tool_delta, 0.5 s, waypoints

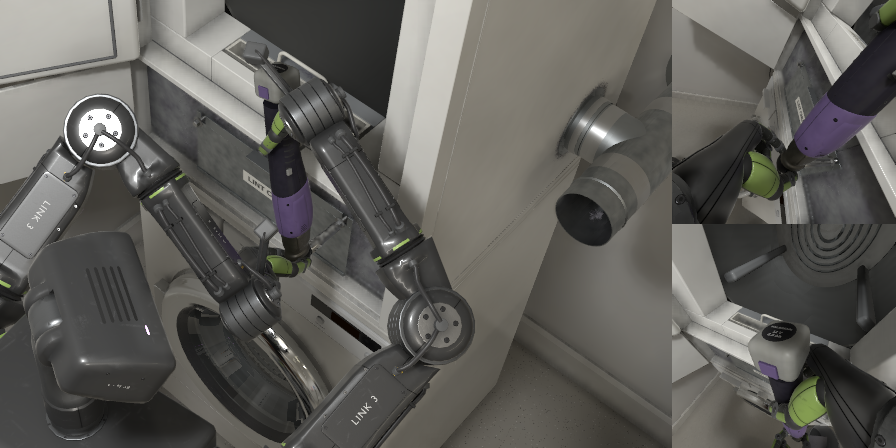R 9 1154 1056, -44 89 14, 57 16 81, 30, tips 15 21 124, 21 62 125, 4 69 126, -12 71 121, -27 86 109. L 43 1331 978, 68 50 53, 72 -36 -59, 12, tips 17 -30 124, 17 -67 125, 7 -46 63, -10 -43 56, -22 -41 51. Base. Camera 1583, 6 78 62, 100 -8 0

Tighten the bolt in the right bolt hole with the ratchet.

R500504497500499500485t502533488i500495499m501483493r500495499l500500500 L502500501499500499488t507470487i503531487m500500500r500500500l500500500
